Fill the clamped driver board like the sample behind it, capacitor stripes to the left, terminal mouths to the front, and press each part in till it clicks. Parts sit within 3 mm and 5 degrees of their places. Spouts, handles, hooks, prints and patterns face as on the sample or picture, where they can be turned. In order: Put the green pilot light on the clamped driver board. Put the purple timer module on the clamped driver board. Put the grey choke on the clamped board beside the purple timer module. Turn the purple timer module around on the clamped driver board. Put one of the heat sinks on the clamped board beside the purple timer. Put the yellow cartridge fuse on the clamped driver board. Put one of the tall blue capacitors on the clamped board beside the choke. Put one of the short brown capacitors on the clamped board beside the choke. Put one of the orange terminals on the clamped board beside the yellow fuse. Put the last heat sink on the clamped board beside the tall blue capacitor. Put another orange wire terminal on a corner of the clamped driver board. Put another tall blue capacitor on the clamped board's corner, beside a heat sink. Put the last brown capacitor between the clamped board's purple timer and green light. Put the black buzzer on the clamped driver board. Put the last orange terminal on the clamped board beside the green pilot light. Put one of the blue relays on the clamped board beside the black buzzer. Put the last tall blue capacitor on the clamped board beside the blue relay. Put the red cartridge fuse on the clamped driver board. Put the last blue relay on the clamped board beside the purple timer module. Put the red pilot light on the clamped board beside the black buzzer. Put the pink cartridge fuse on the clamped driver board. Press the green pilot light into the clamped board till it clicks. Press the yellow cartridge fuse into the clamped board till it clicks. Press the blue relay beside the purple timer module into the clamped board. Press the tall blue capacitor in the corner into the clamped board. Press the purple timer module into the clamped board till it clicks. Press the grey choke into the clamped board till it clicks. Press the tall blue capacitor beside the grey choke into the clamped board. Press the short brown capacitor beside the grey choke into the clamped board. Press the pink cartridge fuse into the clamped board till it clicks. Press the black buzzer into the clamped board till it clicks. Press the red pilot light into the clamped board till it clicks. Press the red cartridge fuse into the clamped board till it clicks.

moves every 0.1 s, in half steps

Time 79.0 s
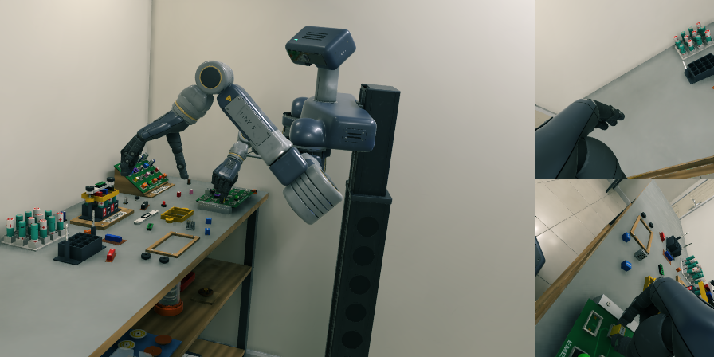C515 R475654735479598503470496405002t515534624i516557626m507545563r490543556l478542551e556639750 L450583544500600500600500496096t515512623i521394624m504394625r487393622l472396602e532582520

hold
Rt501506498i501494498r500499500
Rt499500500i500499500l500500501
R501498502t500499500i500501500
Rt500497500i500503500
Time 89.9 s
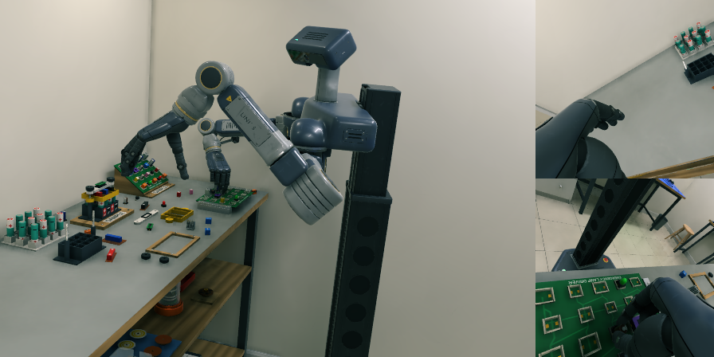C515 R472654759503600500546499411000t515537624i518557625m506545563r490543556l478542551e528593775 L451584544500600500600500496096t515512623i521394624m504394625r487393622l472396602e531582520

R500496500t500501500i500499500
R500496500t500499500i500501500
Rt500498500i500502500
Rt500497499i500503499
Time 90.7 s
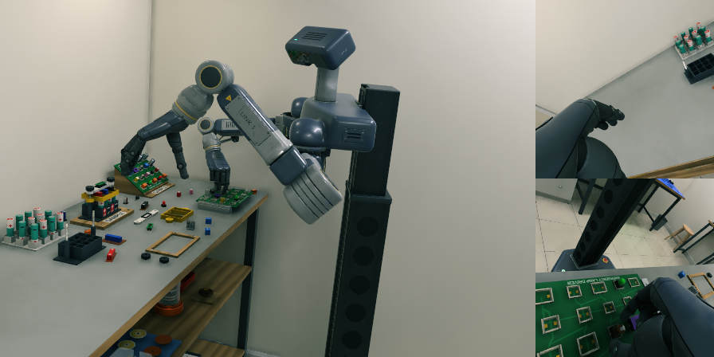C515 R471653759503600500546498411015t515526624i516569625m506543570r490541560l478540554e528593775 L450583544500600500600500496096t515512623i521394624m504394625r487393622l472396602e532582520

R493474495500508500500i499500500m500500505l501499505e498468501
R471458482499522505500m500500502r500499505e494462501
R446450467498538508500m500500502r500500502l500501503e494472501
R418466450497554511500t500499500r500500502l500500502e488494500
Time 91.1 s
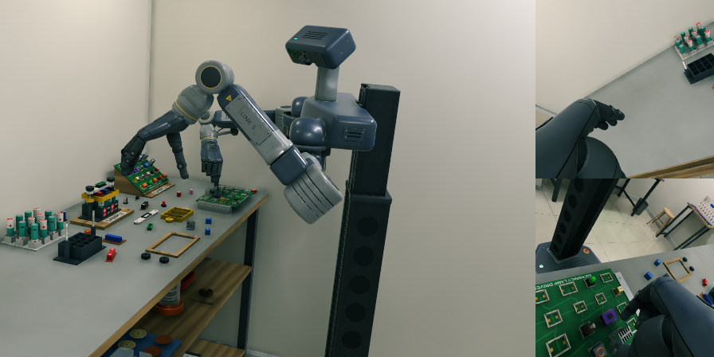C515 R462644754499600499526499403016t515525624i515569625m506543573r490540565l479539559e527586775 L451583544500600500600500496096t515512623i521394624m504394625r487393622l472396602e532582520

R397484442499564514500r500500501e487518498
R383496443500570516500e482526497
R379500448500572516500e472512495
R377500460503574517500e466498494
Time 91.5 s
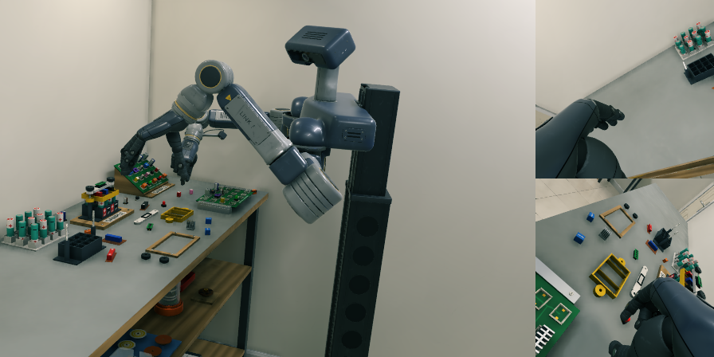C515 R436644742489599502474499403016t515525624i515569625m506543574r490540566l479539560e522589774 L450583544500600500600500496096t515512623i521394624m504394625r487393622l472396602e532582520

R376500470507574517500e458486492
R374500483509574516500e444472487
R372500495511572515500e426456476
R369502509513572514500e411442462
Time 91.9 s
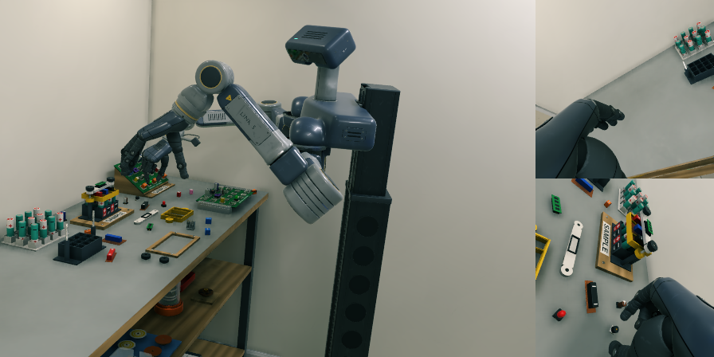C515 R408644740485598516428501431016t515525624i515569625m506543574r490540566l479539560e509583771 L451584544500600500600500496096t515512623i521394624m504394625r487393622l472396602e532582520

R369504521514572513500e395440443
R369508530515572510500e383452422
R372518535517570509500e378482405
R394538532516560507500e391518404
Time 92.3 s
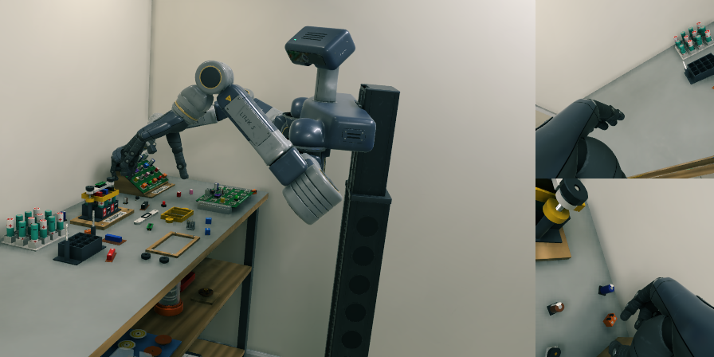C515 R381647746493595532403501476016t515525624i515569625m506543574r490540566l479539560e485574755 L450583544500600500600500496096t515512623i521394624m504394625r487393622l472396602e532582520

R425556525512546505500e416544415
R460552519509526504500e448540442
R485532511506512503500e477528472
R498514508e490514487
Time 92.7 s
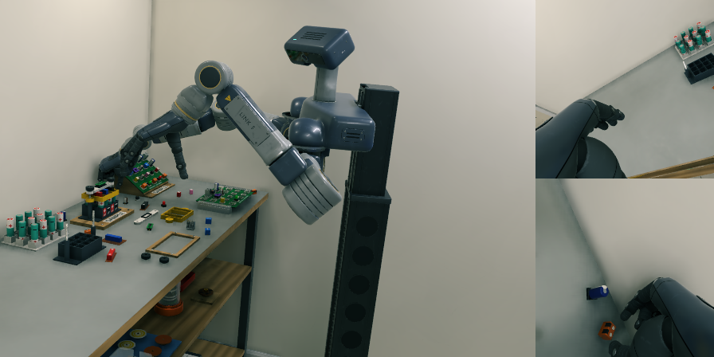C515 R373656749497593537400500494016t515525624i515569625m506543574r490540566l479539560e473581743 L450583544500600500600500496096t515512623i521394624m504394625r487393622l472396602e532582520

R502504503e497508495
Re499506498
hold
hold
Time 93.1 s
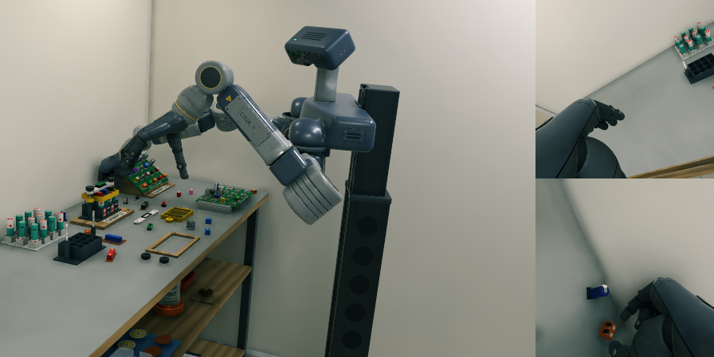C515 R373657749497593537400500493016t515525624i515569625m506543574r490540566l479539560e473582742 L450583544500600500600500496096t515512623i521394624m504394625r487393622l472396602e532582520

hold
R504500502
hold
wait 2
R502506499
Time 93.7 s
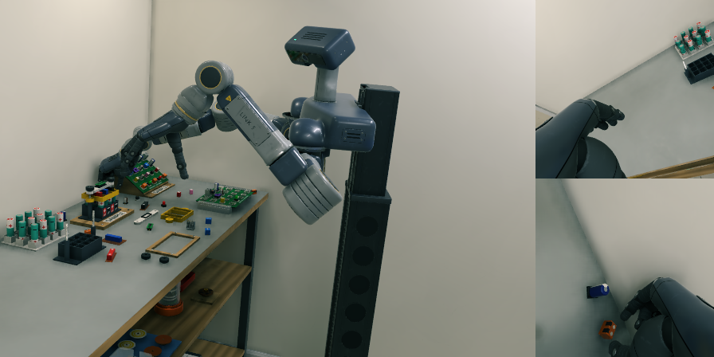C515 R373657749497593537400500493016t515525624i515569625m506543574r490540566l479539560e473582742 L450583544500600500600500496096t515512623i521394624m504394625r487393622l472396602e532582520

R501510497
R503512498
R503512501
R503512501
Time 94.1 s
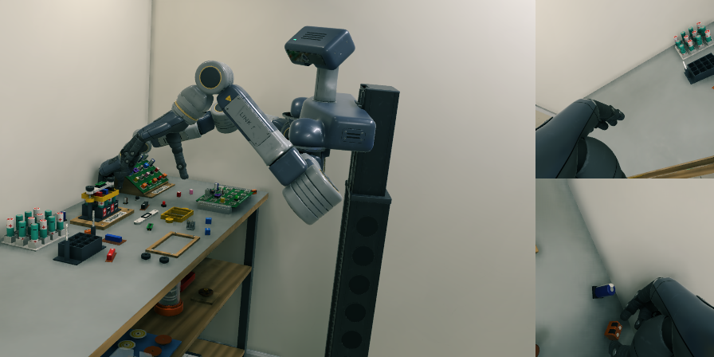C515 R373660749497593537400500493016t515525624i515569625m506543574r490540566l479539560e473584742 L450583544500600500600500496096t515512623i521394624m504394625r487393622l472396602e532582520

R503508501
hold
hold
hold
hold
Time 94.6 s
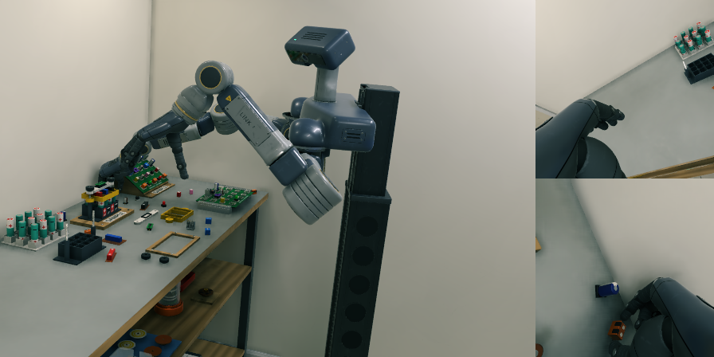C515 R373661749497593537400500493016t515525624i515569625m506543574r490540566l479539560e473585742 L450583544500600500600500496096t515512623i521394624m504394625r487393622l472396602e532582520

Re502522503
Re505534509
R503500501499500498500e510548513 Le497500499
Re514564515
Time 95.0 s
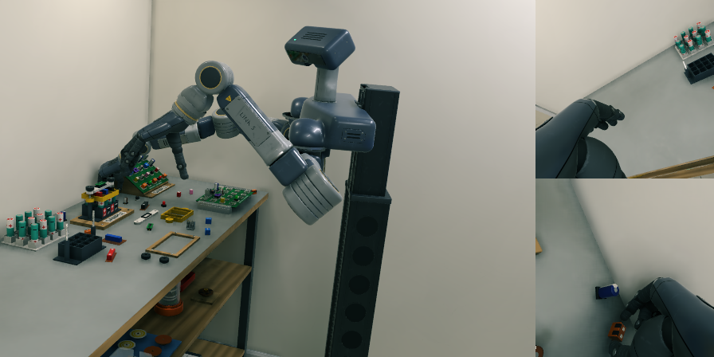C515 R373661749498593537400500493016t515525624i515569625m506543574r490540566l479539560e474589743 L450584544500600500600500496096t515512623i521394624m504394625r487393622l472396602e532582520

R505500504500500500500e510552510
Re506536503
Re503536498
Re504538495
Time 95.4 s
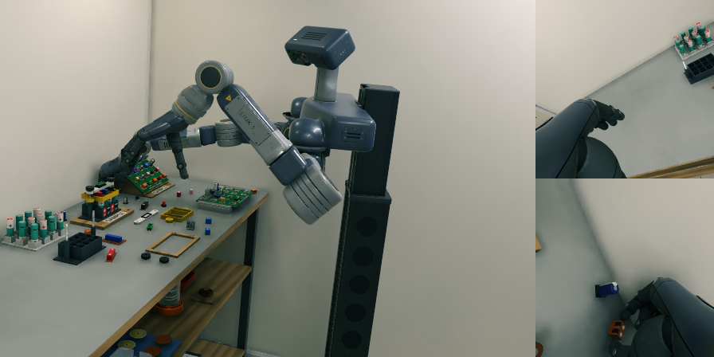C515 R373661749498593537400500493016t515525624i515569625m506543574r490540566l479539560e476598745 L450583544500600500600500496096t515512623i521394624m504394625r487393622l472396602e532582520

R502500499e502540492
Ri500499500e500540488
Rt500504500i500495500
R503502501
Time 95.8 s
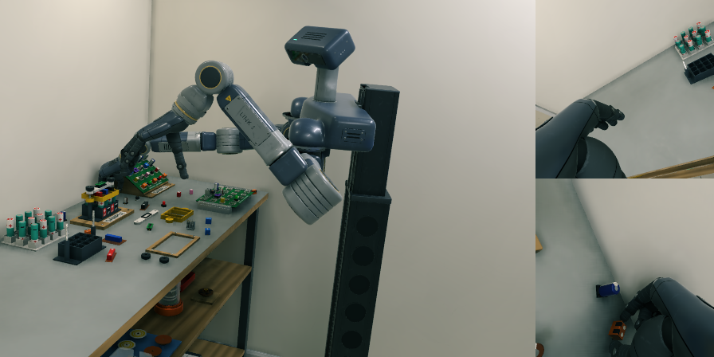C515 R373661749498593537400500493013t515527624i515567626m506543574r490540566l479539560e477605744 L450583544500600500600500496096t515512623i521394624m504394625r487393622l472396602e532582520

Ri500495500
Rt500503501i500495500
Rt500503501i500495500
Rt500504500i500494500
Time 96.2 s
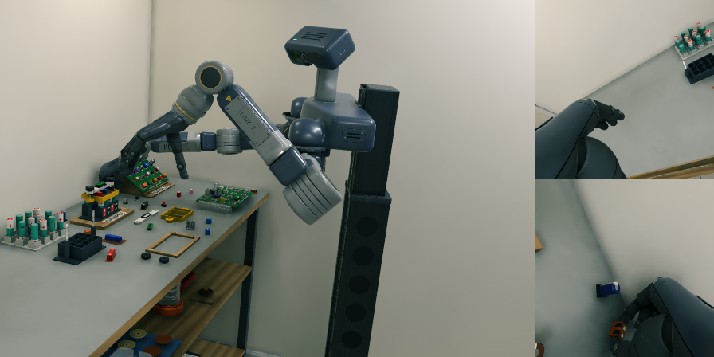C515 R373661749497593537400500493008t515529625i515562626m506543574r490540566l479539560e477605744 L450583544500600500600500496096t515512623i521394624m504394625r487393622l472396602e532582520

R503494501t500503499i500496499
R503490501t501507497i501493497m500500499r500500498l500501498
R510474497t501512497i502489496m500500497r500500497l501500497
R521454492497502499500t501512497r500500497l501501497
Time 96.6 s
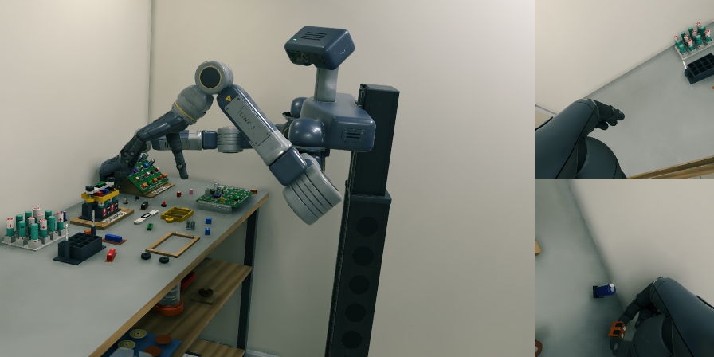C515 R374657748497593537400500493007t515530624i516560625m506544572r490540564l479539557e478604745 L450583544500600500600500496096t515512623i521394624m504394625r487393622l472396602e532582520

R546438483493502500500m500500497r500500497l501501497
R572432469488504500500m500500497r500500497
R594430459484504500500m500500497r500500497l500500498
R607432454481504499500m500500497r500500497l500500498
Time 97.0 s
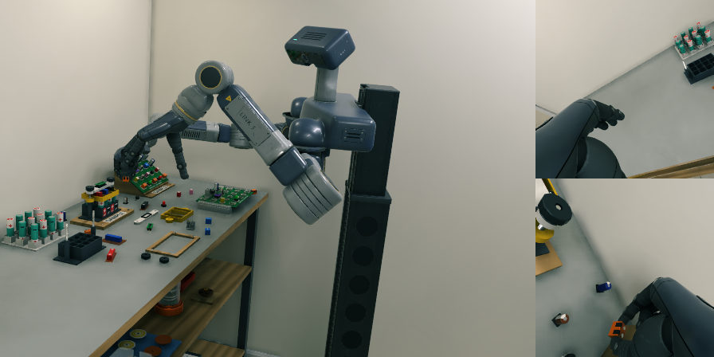C515 R390643741498596529400499495007t515530624i516561625m506544569r490540560l479540554e488602756 L451583544500600500600500496096t515512623i521394624m504394625r487393622l472396602e532582520

R614432450482506497500
R618432448482506497500m500500497r500501497l500501498e554490538
R618438448482506497500e555488535
R618446448480504498500m500500497l500501498e554494529
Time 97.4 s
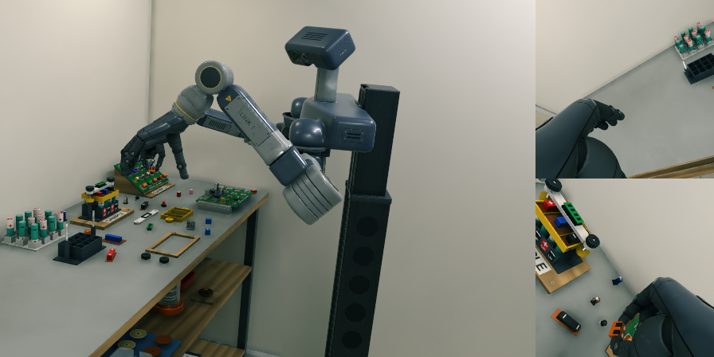C515 R415629729499599516400499500007t515530624i516561625m506544565r490541557l478541552e501601766 L450583544500600500600500496096t515512623i521394624m504394625r487393622l472396602e532582520

R618462448480504498500e553504523
R616480449483506498500m500501498r500501499l500501499e552518518
R603492454485504497500e544520512
R585498462485504497500e540520509
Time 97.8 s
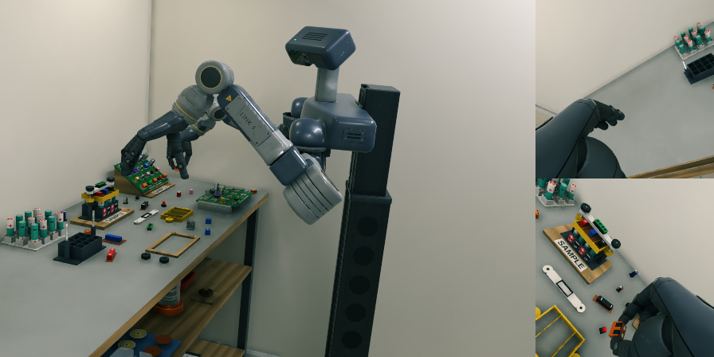C515 R438625719499600504400499503007t515530624i516561625m506545563r490542556l478542551e513604770 L451583544500600500600500496096t515512623i521394624m504394625r487393622l472396602e532582520

R557500474487502498500r499501499
R531502486
R515502494
hold
